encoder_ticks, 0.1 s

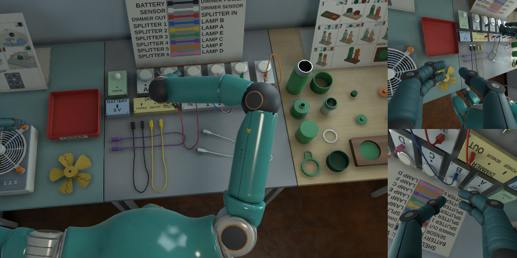R joints 141 50 -114 104 -106 59 153, 616 -81 156, 59 -5 -80, -37 87 -32, 21, tips 0 -20 145, 12 18 146, -12 19 146. L joints 37 83 31 108 -69 100 -60, 438 361 278, 32 -47 -82, -17 -88 44, 22, tips 0 20 145, 12 -19 147, -12 -19 146. Torso joints 392. Base. Camera -19 -120 1270, 37 -3 -93, -8 -100 0
3657,2619,756,3236,837,2722,3787,21,0,-20,145,12,18,146,-12,19,146,2468,2995,2403,3277,1258,3182,1371,22,0,20,145,12,-19,147,-12,-19,146,392,0,0,2048

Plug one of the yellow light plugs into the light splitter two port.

3696,2621,740,3289,821,2730,3644,21,0,-20,145,12,18,146,-12,19,146,2469,2995,2403,3277,1258,3182,1371,21,0,20,145,12,-18,147,-12,-19,146,391,0,0,2048
